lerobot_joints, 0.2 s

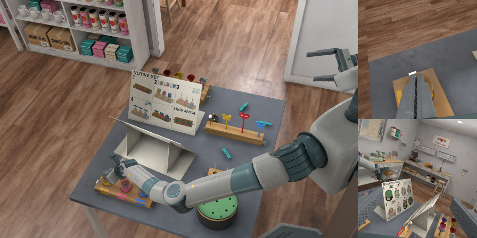R joints 2 36 32 142 -77 68 -30, 439 -243 514, 53 84 -8, 84 -51 18, 128. L joints 42 54 -51 51 46 -30 -147, 742 731 104, 63 31 -71, 44 -90 -1, 1. Torso joints 919. Base. Camera -363 887 1634, 59 -31 -75, -53 -84 -6
{"right_j1.pos": 1.9, "right_j2.pos": 36.3, "right_j3.pos": 31.8, "right_j4.pos": 141.9, "right_j5.pos": -77.0, "right_j6.pos": 68.5, "right_j7.pos": -30.2, "right_grip.pos": 100, "left_j1.pos": 42.0, "left_j2.pos": 53.8, "left_j3.pos": -51.1, "left_j4.pos": 51.2, "left_j5.pos": 46.4, "left_j6.pos": -30.5, "left_j7.pos": -146.6, "left_grip.pos": 1, "t1.pos": 918.9, "forward.pos": 0.0, "left.pos": 0.0, "turn_left.pos": 0.0}

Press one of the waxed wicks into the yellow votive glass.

{"right_j1.pos": 1.9, "right_j2.pos": 36.2, "right_j3.pos": 31.8, "right_j4.pos": 141.8, "right_j5.pos": -77.0, "right_j6.pos": 68.5, "right_j7.pos": -30.3, "right_grip.pos": 100, "left_j1.pos": 42.0, "left_j2.pos": 53.8, "left_j3.pos": -51.1, "left_j4.pos": 51.2, "left_j5.pos": 46.3, "left_j6.pos": -30.4, "left_j7.pos": -146.6, "left_grip.pos": 0, "t1.pos": 919.0, "forward.pos": -0.1, "left.pos": 0.1, "turn_left.pos": 0.0}
